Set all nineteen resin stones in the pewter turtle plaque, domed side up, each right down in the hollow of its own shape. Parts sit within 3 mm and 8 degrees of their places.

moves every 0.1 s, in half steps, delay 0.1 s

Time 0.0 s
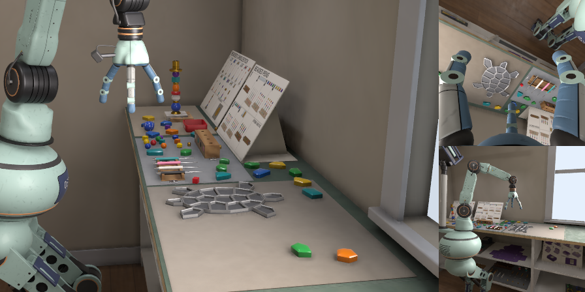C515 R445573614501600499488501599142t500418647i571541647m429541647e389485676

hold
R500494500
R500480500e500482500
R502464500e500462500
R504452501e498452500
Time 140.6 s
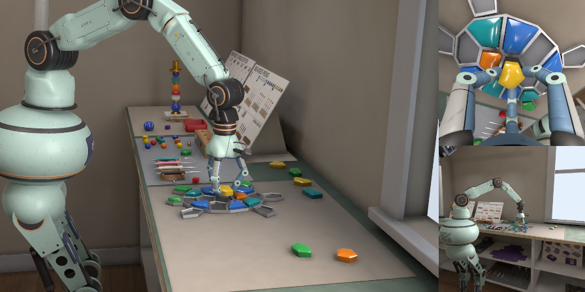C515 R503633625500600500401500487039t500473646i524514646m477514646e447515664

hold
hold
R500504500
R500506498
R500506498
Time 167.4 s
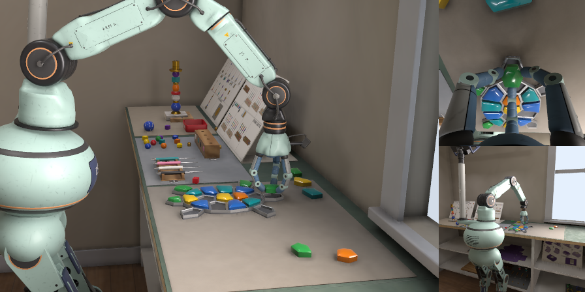C515 R536633632500600500471500404035t500476646i522513647m478513646e472511639

R500504500
R500508498
R500510498
R500510498
R498510500
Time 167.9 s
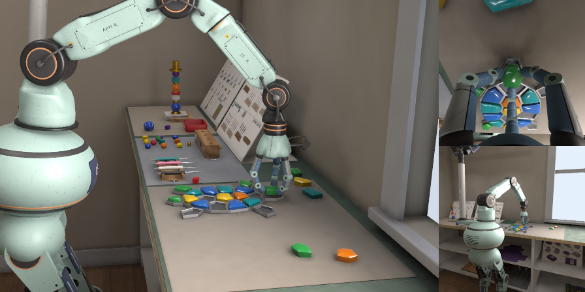C515 R536634632500600500471500404035t500476646i522513647m478513646e472512639

R498508500t500505498i493497497m506496497
R500504500t500502499i498499499m502499499
Rt500499500i501500500m499501500
Rt500497500i503501500m497502500
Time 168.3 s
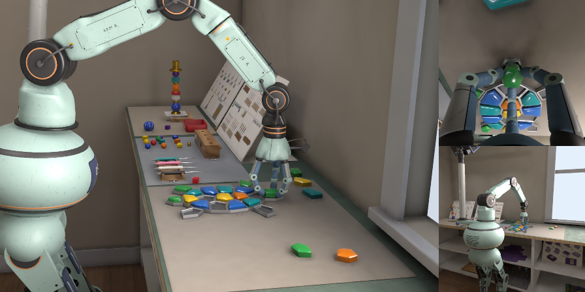C515 R536636631500600500471500404035t500475646i522513646m478513646e473513639

Rt500496500i503502500
hold
hold
Ri501500500
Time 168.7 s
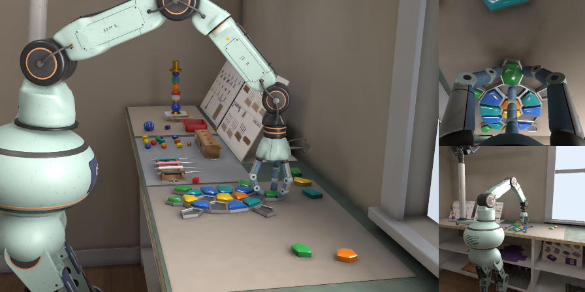C515 R536636631500600500471500404042t500471647i525515647m475515646e473513639

hold
hold
R500488502
R501472502500496500500
R508456510500482500500
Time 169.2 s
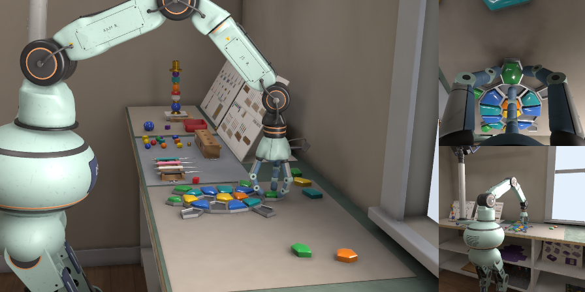C515 R536635632500600500471500404043t500471646i526515647m475515646e472513639

R517448521500466500500t500494500i505503500m494503500
R527462532500448500500t500490500i508505500m492504500
R535482540500434500500i507504500
R538496545502426500500t500495500
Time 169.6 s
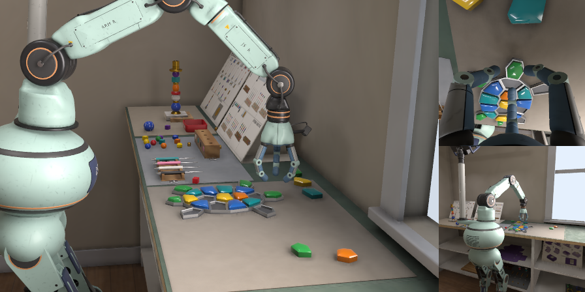C515 R539625636500600500495500400052t500466647i529517647m471517646e471509641

R538500545502424500500
R540500545500422500500
R538502545500424500500
R540502547502422500500
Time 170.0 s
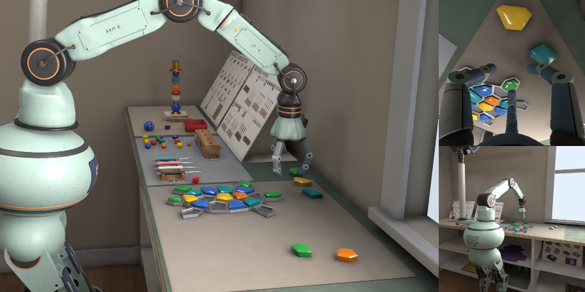C515 R548625645500600500550500413061t500461647i533519647m467519646e474516646

R538502545502424499500
R538506545500424498500
R535514540500430500500
R529524534500442500500
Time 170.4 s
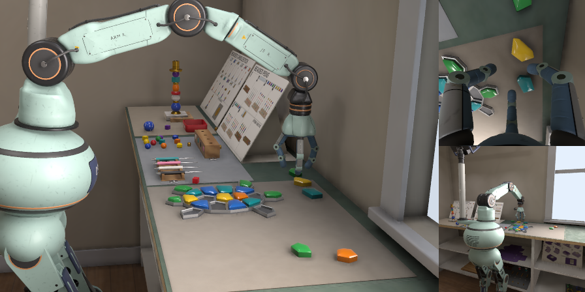C515 R556625655500600500589500454061t500461647i533519647m467519646e478525651

R521526524500458498500
R512518511500478498500
R505510505500492500500
R501506502
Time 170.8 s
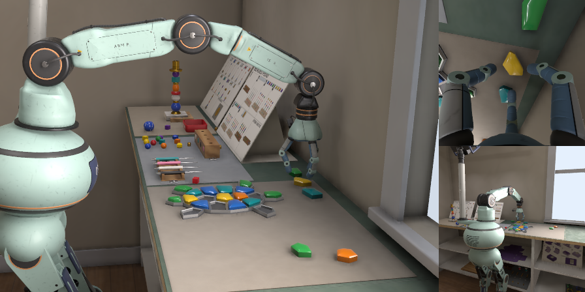C515 R561630661500600500599500485061t500461647i533519647m467519646e480536654

hold
hold
hold
hold
R497514503500498500500t500505500i495498500m504498500
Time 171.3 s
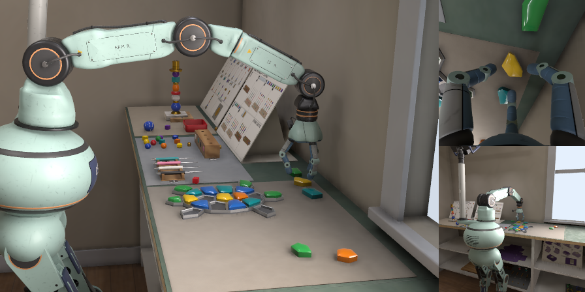C515 R561631661500600500599500486061t500461647i533519647m467519646e480537654

R492528506
R492534506t500505500i496498500m504498500
R500530502t500503499i496497499m504498499
R500524500t500501500i500499500m500499500
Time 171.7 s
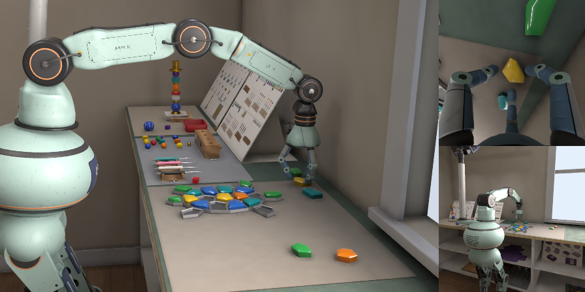C515 R560635662500600500599500487053t500466647i529517647m470517646e480539655

R500512500m500499500
R500504500
Ri501501500
Rt500505500i496498500m509496500
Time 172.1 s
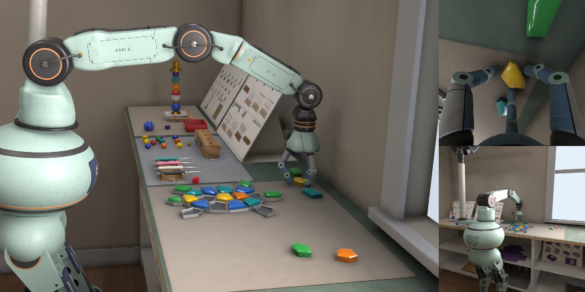C515 R560639662500600500599500487050t500467646i528516646m471516646e481541655

hold
Rt500505500m504498500
Rt500505500i496498500m504498500
Rt500505500i496498500
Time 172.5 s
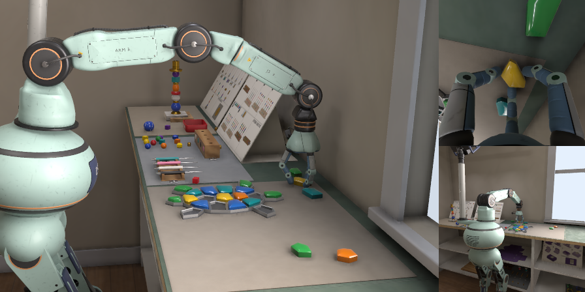C515 R560639662500600500599500487040t500472646i525514646m478513646e481541655

hold
Rt500501499i498499499
Rt500504498i494496498m506496497
Rt500506497i492495496m509495496
Ri492495497
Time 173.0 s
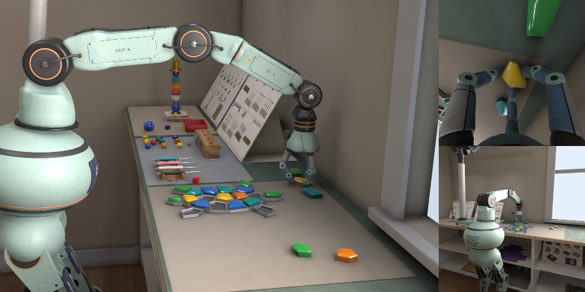C515 R560639662500600500599500487036t500474646i524514646m479513646e481541655

R500498500m507495497
R500492500
R500482500
R500470500
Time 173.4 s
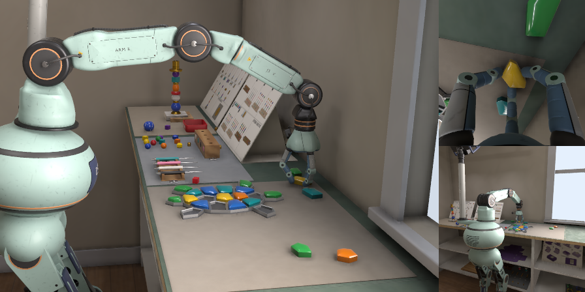C515 R560638662500600500599500487035t500474646i523513646m479512646e481541655

R500468500
R500476500
R500484500
hold
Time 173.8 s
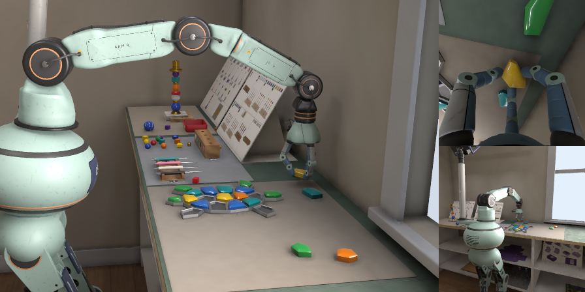C515 R560632662500600500599500487035t500474646i523513646m479512646e480536655

hold
hold
R493488494500502500500
R482476483500508500500
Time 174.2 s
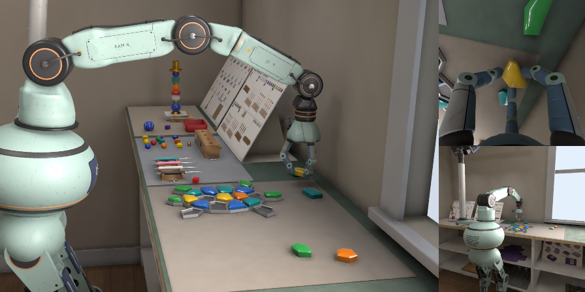C515 R560631662500600500599500487035t500474646i523513646m479512646e480536655

R458468461500522500500
R435472438500536500500
R420480422500544500500
R412494416500548500500
